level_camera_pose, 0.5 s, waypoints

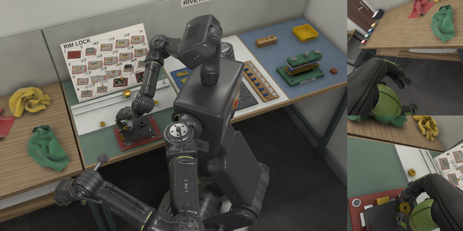R -246 1297 1026, 0 100 -1, -92 0 40, 17, tips 15 34 123, 24 64 125, 6 68 124, -10 40 61, -20 39 55. L -343 1068 555, 0 100 1, 92 0 -39, 36, tips 15 -21 125, 24 -72 126, 6 -72 126, -10 -40 66, -22 -39 60. Base. Camera 2169, -2 76 65, 100 2 0
R439824507500600499408500540017t500500500i500500500m500500500r500500500l500500500 L414767389500600501592500461036t500500500i500500500m500500500r500500500l500500500 B500500500

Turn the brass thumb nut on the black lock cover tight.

R438824507500600500472500596001t501518494i498492498m500492498r500501496l500501497
